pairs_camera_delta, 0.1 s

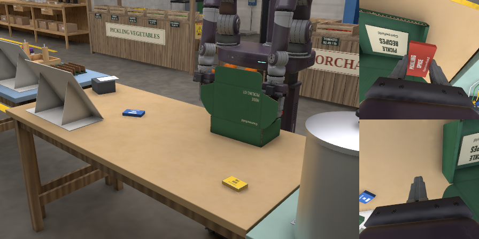R 106 -100 1737, -9 97 23, 75 21 -63, 0. L 380 -28 1543, -6 97 25, 77 20 -61, 54. Base. Camera 662, 0 -93 -36

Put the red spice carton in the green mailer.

R: position x=+0 y=+0 z=+0 grip=+1 | L: position x=-53 y=+2 z=+37 rotation rx=+1.4 ry=-0.2 rz=+1.8 grip=-10 | base forward=+0 left=+0 turn_left=+0.0
